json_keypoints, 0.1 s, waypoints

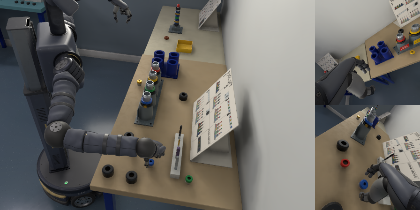R 345 -587 47, 0 0 -100, 65 76 0, 53, tips 15 12 124, 24 81 125, 6 80 126, -10 40 66, -21 39 60. L 419 299 303, 0 0 -100, -96 26 0, 46, tips 15 -16 124, 24 -77 125, 6 -78 125, -10 -40 66, -21 -39 59. Base. Camera 108 -1230 937, 28 71 -65, 95 -31 6
{"right": {"points": [345.0, -586.4, 167.4, 320.9, -614.6, 47.5, 368.4, -558.6, 47.3], "thumb": [15.2, 12.5, 124.5], "index": [23.7, 81.2, 125.5], "middle": [6.1, 80.5, 125.7], "ring": [-9.8, 39.9, 65.8], "little": [-21.1, 39.3, 59.6]}, "left": {"points": [419.6, 299.4, 422.8, 387.5, 308.2, 302.8, 451.5, 290.8, 302.7], "thumb": [15.1, -16.3, 123.9], "index": [24.1, -77.2, 125.0], "middle": [6.0, -77.9, 125.1], "ring": [-10.1, -40.4, 66.1], "little": [-21.4, -38.9, 59.2]}, "base": [0.0, 0.0, 0.000]}

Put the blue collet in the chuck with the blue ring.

{"right": {"points": [344.7, -586.1, 155.4, 323.8, -611.1, 35.5, 365.5, -562.1, 35.3], "thumb": [15.2, 17.4, 124.5], "index": [23.7, 77.1, 125.5], "middle": [6.1, 75.5, 125.7], "ring": [-9.8, 40.9, 65.8], "little": [-21.1, 38.3, 59.6]}, "left": {"points": [419.3, 298.6, 423.5, 387.1, 307.4, 303.6, 451.3, 289.9, 303.5], "thumb": [15.0, -16.4, 124.0], "index": [24.1, -77.1, 125.0], "middle": [6.0, -78.3, 124.9], "little": [-20.6, -39.0, 59.4]}}
